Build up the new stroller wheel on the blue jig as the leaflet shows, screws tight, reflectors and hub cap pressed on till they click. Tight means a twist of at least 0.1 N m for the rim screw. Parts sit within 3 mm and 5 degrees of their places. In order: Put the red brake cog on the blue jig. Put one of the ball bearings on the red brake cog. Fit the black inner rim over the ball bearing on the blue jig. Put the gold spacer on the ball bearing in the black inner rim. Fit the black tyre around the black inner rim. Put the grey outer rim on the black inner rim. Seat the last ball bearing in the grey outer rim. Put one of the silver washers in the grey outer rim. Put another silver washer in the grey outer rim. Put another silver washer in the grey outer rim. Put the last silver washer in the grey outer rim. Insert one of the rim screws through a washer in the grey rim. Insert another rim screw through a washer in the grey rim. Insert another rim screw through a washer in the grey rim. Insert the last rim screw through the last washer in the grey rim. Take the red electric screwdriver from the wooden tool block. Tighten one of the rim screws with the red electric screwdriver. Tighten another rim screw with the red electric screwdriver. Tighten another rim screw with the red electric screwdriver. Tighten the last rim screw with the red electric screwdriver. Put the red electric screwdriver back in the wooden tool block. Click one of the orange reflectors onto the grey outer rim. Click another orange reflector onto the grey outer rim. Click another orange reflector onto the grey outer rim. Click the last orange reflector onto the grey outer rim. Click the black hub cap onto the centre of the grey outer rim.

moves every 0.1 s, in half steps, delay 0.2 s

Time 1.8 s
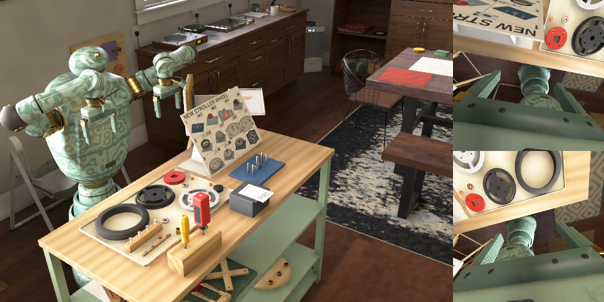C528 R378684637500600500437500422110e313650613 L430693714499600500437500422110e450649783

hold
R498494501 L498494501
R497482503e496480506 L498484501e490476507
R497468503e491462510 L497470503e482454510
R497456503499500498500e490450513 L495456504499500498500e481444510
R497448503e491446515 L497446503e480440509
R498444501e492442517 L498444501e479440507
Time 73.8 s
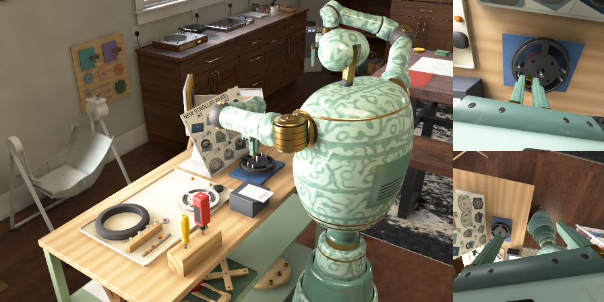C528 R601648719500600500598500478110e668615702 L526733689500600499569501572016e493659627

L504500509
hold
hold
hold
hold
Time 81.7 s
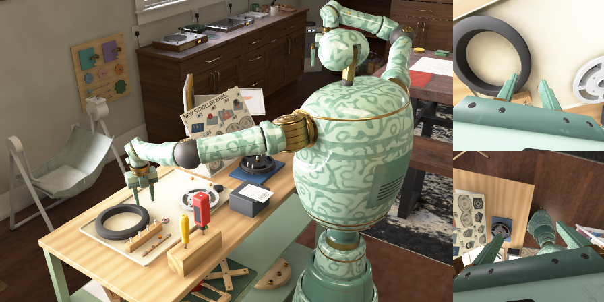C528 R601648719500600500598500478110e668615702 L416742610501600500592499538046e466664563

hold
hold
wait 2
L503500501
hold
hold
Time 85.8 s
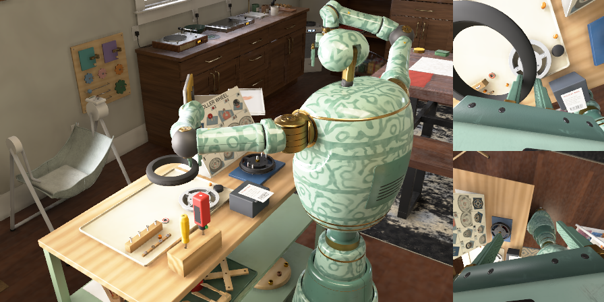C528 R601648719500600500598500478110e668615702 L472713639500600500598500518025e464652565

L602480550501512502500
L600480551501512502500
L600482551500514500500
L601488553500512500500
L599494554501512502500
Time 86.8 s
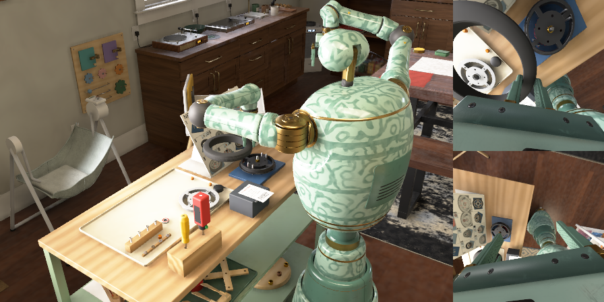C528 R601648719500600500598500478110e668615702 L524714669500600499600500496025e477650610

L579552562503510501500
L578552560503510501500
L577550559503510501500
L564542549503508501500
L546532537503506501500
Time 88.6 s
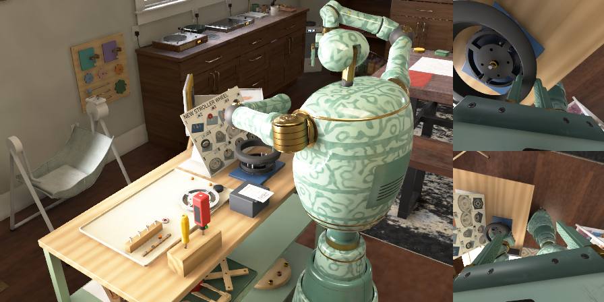C528 R601648719500600500598500478110e668615702 L549732689500600500599500484025e504663634

L499502498
L497506497
L497510497
L499510498
L499510498
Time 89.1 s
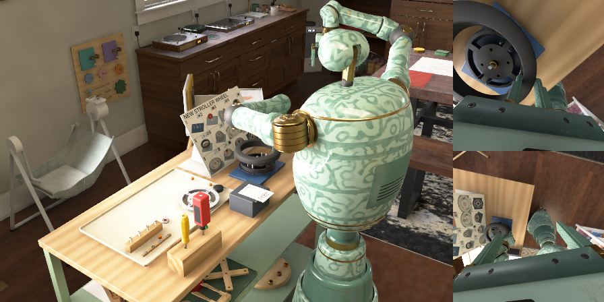C528 R601648719500600500598500478110e668615702 L549733689500600500599500484025e503664633

L499508498
L500508500
L500510500
L500510500
L501508497
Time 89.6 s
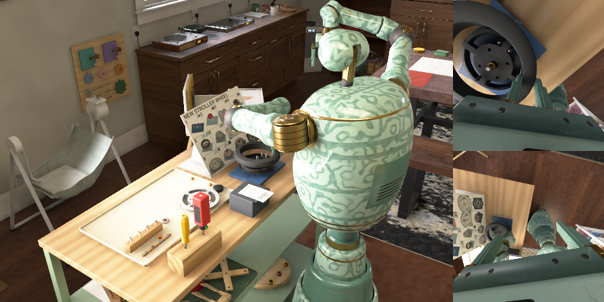C528 R601648719500600500598500478110e668615702 L549736688500600500599500484025e504667633

L501508497
L499510498
L500510500
L500510500
L500508500
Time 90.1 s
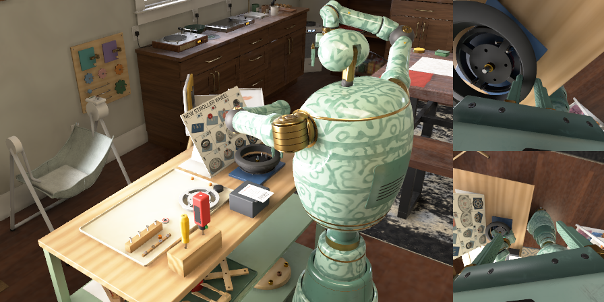C528 R601648719500600500598500478110e668615702 L549739688500600500599500484025e505669633

L499508498
L499510498
L499510498501500502500
L500510500
L500508500
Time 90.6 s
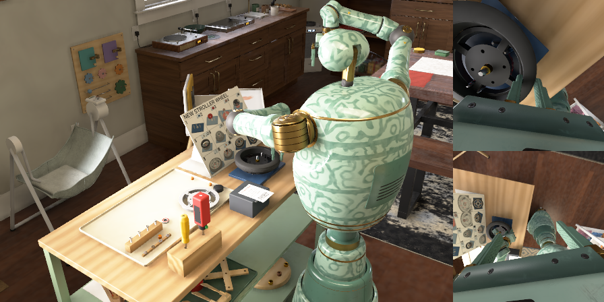C528 R601648719500600500598500478110e668615702 L549742688500600500599500484025e505670633

L500508500
L499508498
L500498500
hold
hold
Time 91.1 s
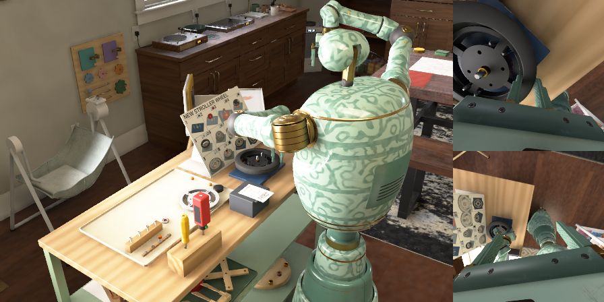C528 R601648719500600500598500478110e668615702 L549744688499600500599501484025e506671633

L499498498
hold
hold
L500500500500500500511
hold
hold
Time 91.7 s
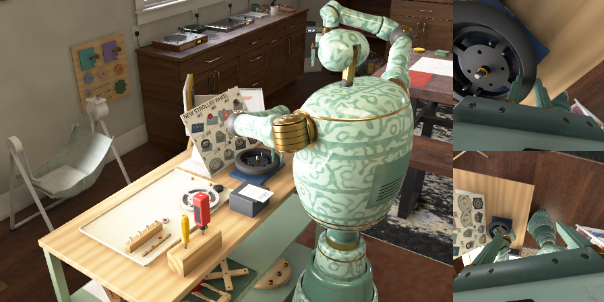C528 R601648719500600500598500478110e668615702 L549744688500600500599500484025e506671633

hold
L499496498
L499472498
L499442498500500500509
L483424490
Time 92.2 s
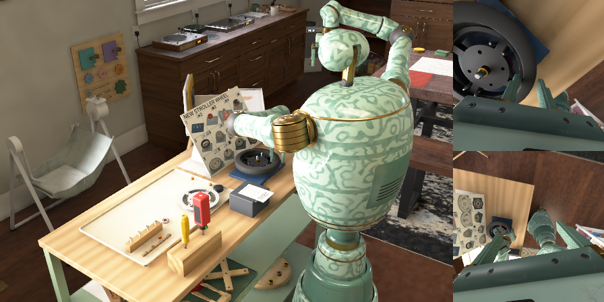C528 R601648719500600500598500478110e668615702 L549742688500600500599500484036e505670633

L458422479500498500515
L429448467500496500500
L410482458498494501516
L399502452497494499500
L398504450497496499515
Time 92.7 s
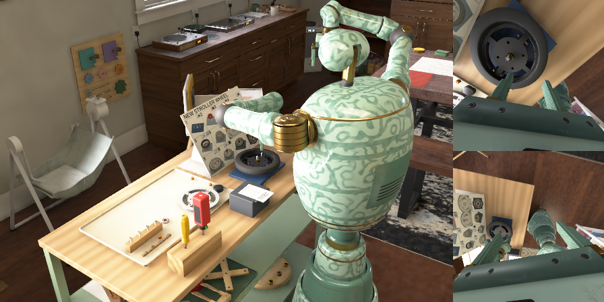C528 R601648719500600500598500478110e668615702 L533727681499600501599501487076e491660625

L398506448498494501500
L398506448498494501510
L399506445498494501500
L403506441
L407506435500496500500
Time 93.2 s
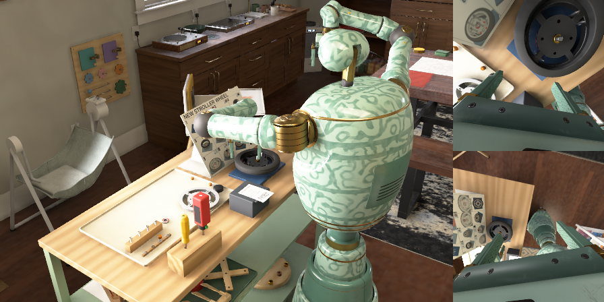C528 R601648719500600500598500478110e668615702 L508729668500600500600500491101e475660605

L410504432500494500500
L411504429498494501500
L414504430498494501500
L413506428500494500500
L415510427500494500500
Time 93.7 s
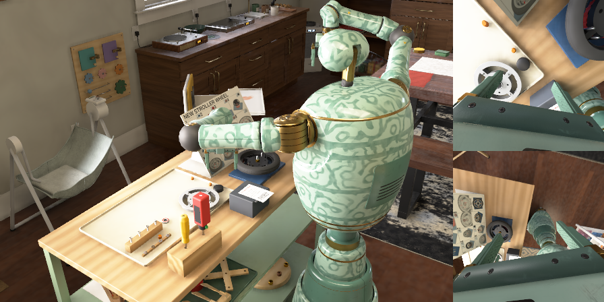C528 R601648719500600500598500478110e668615702 L484730650500600500600500496101e466660581

L424528434498494501500
L433546444
L454558463
L479560481
L495540493
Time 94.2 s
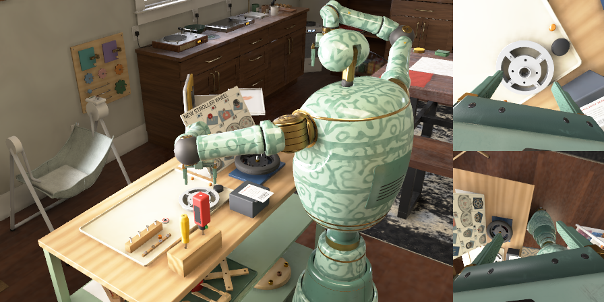C528 R601648719500600500598500478110e668615702 L465739634500600500600500499101e465663565

L499516498
hold
hold
hold
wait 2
L504520500500498500500
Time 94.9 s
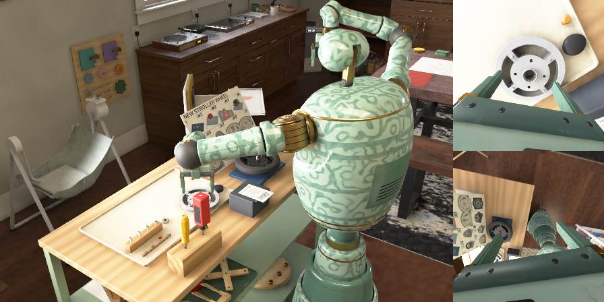C528 R601648719500600500598500478110e668615702 L465745634499600500600501500101e466665565

L507540501500496500500
L504548500
L502540499
L501524497
hold
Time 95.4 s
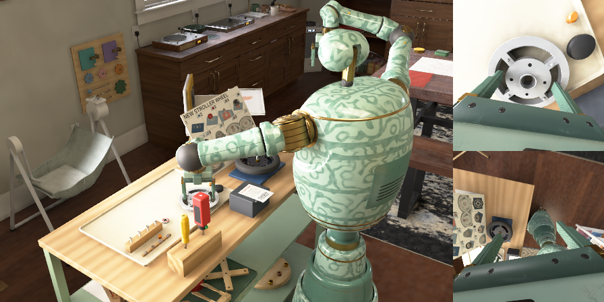C528 R601648719500600500598500478110e668615702 L466754634500600500600500501101e467669568

hold
L500498500500500500460
L500500500500500500460
L500500500500500500460
L500500500500500500490
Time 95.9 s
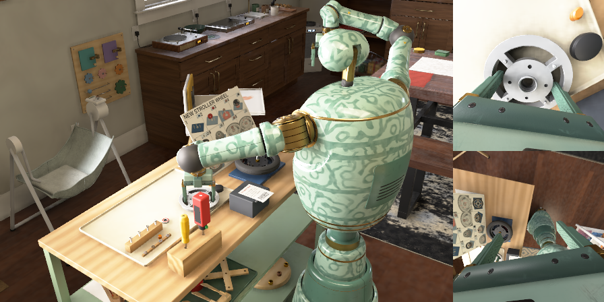C528 R601648719500600500598500478110e668615702 L466755634500600500600500501091e467670568

L500500500500500500490
L500500500500500500490
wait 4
L499466498
L500432500
L503406501
L509394505
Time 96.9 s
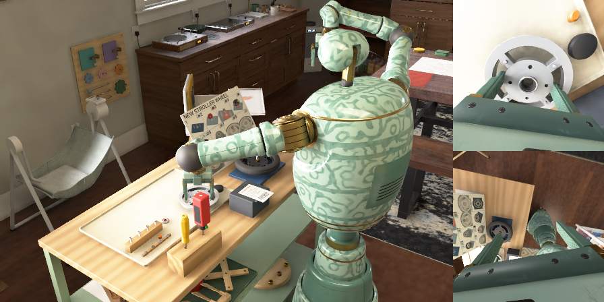C528 R601648719500600500598500478110e668615702 L465748634499600500600501501091e466667566

L525400522
L544414542499498498500
L564442560
L579466573500500500500e505482578
L584480575
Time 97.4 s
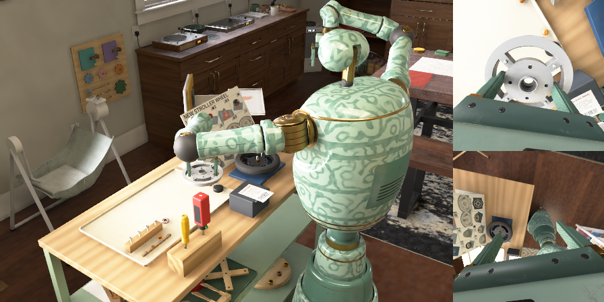C528 R601648719500600500598500478110e668615702 L474725642500600500600500502091e465658571

L582484576
L584492575502500499500
L584498575
L582508576
L581518574
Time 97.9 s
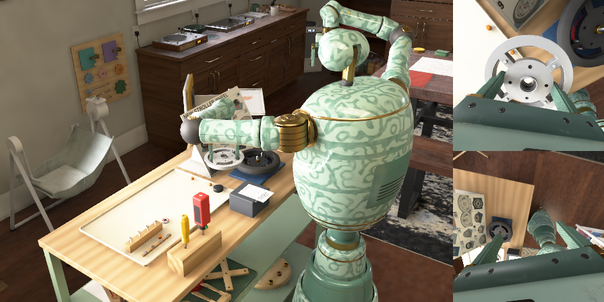C528 R601648719500600500598500478110e668615702 L496722662500600499600500502091e470657596

L581528574
L579532573
L578534571
L577534569
L564528558
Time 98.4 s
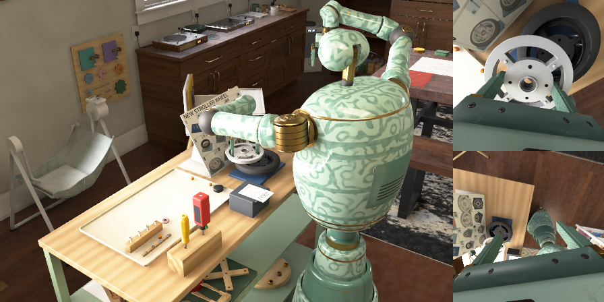C528 R601648719500600500598500478110e668615702 L519731684500600499600500502091e485662619

L548520542
L525510524
hold
hold
hold
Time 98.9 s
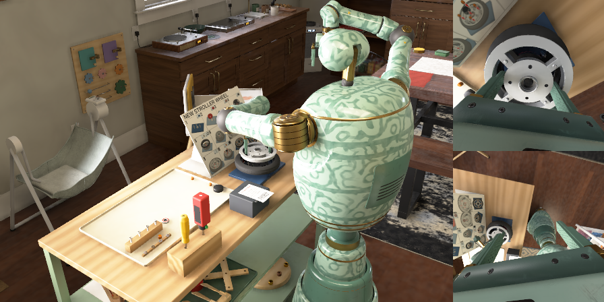C528 R601648719500600500598500478110e668615702 L528735692500600500600500502091e497665628

hold
hold
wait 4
L502500499500502500500
L502504499
L501508497500502500500
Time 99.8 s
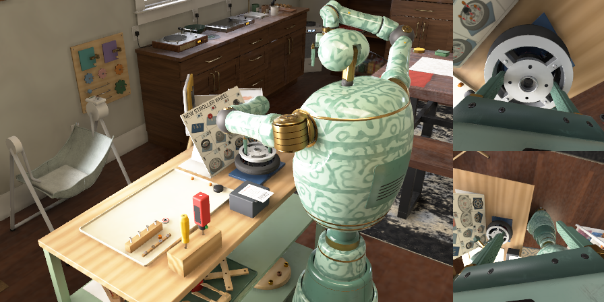C528 R601648719500600500598500478110e668615702 L528735692500600500600500501091e497665628

L499508498
L499510498
L500510500
L500510500
L500508500
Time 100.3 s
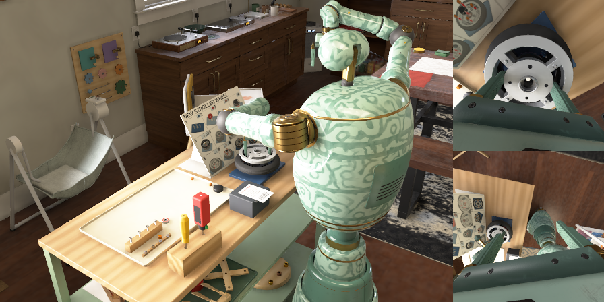C528 R601648719500600500598500478110e668615702 L528737692500600500600500501091e497667628

L501508497
L501508497
L500510500
L500510500
L502510499
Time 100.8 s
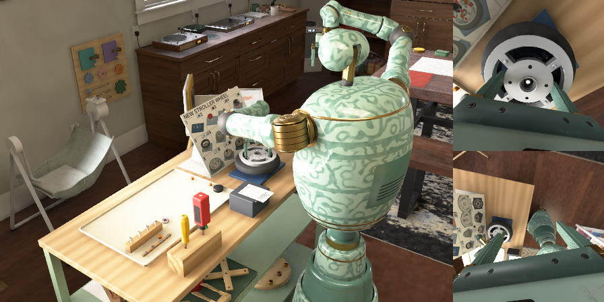C528 R601648719500600500598500478110e668615702 L528740692500600500600500501091e498669628

L499508498
L499508498
L500510500
L502510499
hold
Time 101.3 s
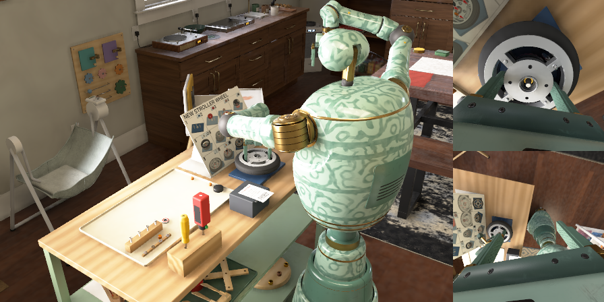C528 R601648719500600500598500478110e668615702 L527743692500600500600500501091e499671628

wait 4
L499502498
hold
L500500500
L500498500502500499510
L500498500502500499508
hold
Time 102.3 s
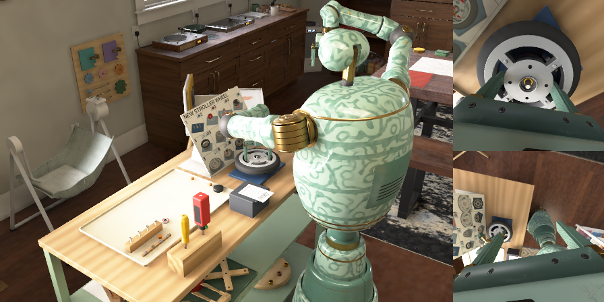C528 R601648719500600500598500478110e668615702 L527743692500600500600500501101e499671628

hold
L499494498
L499468498
L497440497500500500497
L482426484500502500500
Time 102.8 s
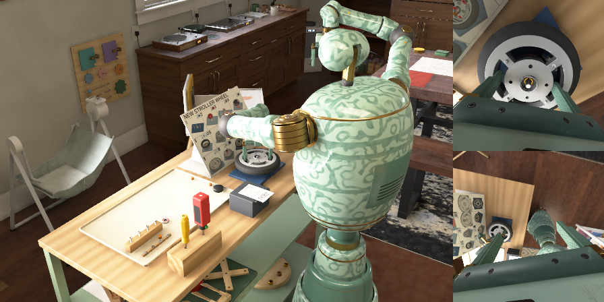C528 R601648719500600500598500478110e668615702 L527739692500600501600500500096e497669628

L465428463498504501495
L444456444498504501500
L426484429498506501495
L420502423497506499500
L420506423497506499495
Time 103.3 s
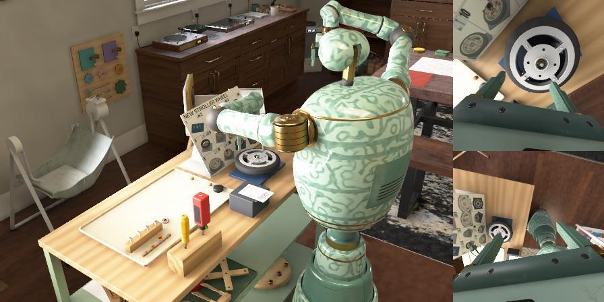C528 R601648719500600500598500478110e668615702 L514727680499600501600501496086e484661617

L422506422497506499500
L422506422498508501495
L421506421498508501500
L419504421498506501494
L422504424499506498500
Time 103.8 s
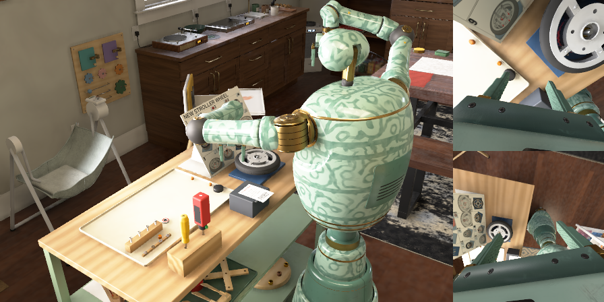C528 R601648719500600500598500478110e668615702 L495728661500600501600500491076e470661594

L422504424499506498495
L422504422498506501500
L422504424498506501495
L422506424498506501500
L422504422498506501495
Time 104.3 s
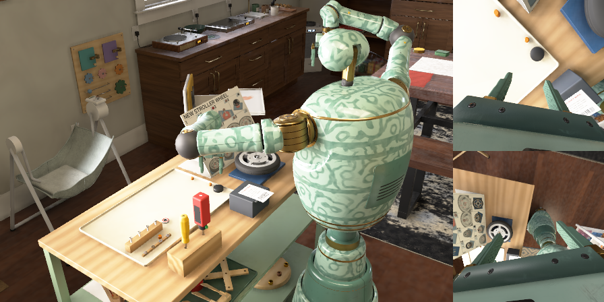C528 R601648719500600500598500478110e668615702 L474729641500600501599500485060e465660570

L422502424500506500500
L422504424500506500495
L422504422500506500500
L422504422498506501494
L423510426498506501500
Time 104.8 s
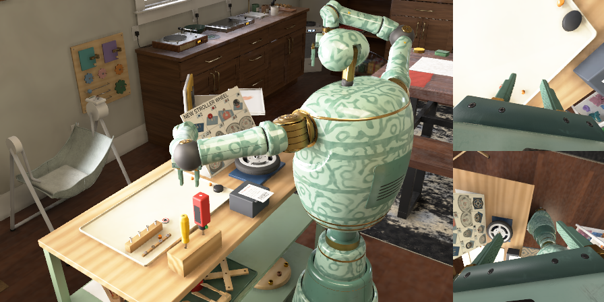C528 R601648719500600500598500478110e668615702 L454731620500600501598500479050e467659551

L429524430500506500500
L441546443501506502500
L459568459
L478570479
L492558492500500500497
